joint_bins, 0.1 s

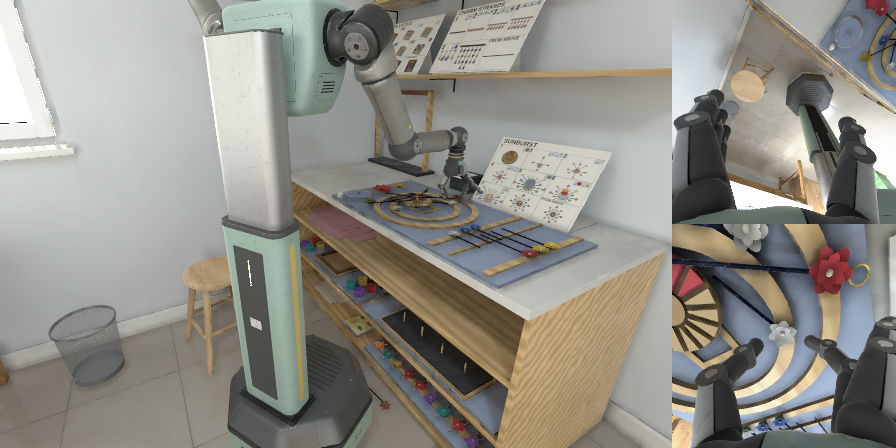R joints 28 6 6 64 17 -90 25, 620 -355 864, 3 -4 -100, 63 -77 5, 48, tips 0 -34 145, 23 100 132, 0 32 147, -23 103 129. L joints 162 52 -139 121 -84 39 -127, 410 330 1315, 0 0 -100, 0 -100 0, 126, tips 0 76 145, 23 -74 147, 0 -74 147, -23 -74 147. Torso joints 888. Base. Camera -782 -694 1308, 77 50 -38, 54 -84 -2

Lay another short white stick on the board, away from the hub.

128 127 129 127 128 129 128 96 128 128 128 128 128 128 128 128 128 128 128 128 128 128 128 128 128 128 128 255 128 128 128 128 128 128 128 128 128 128 128 128 128 128 128 128
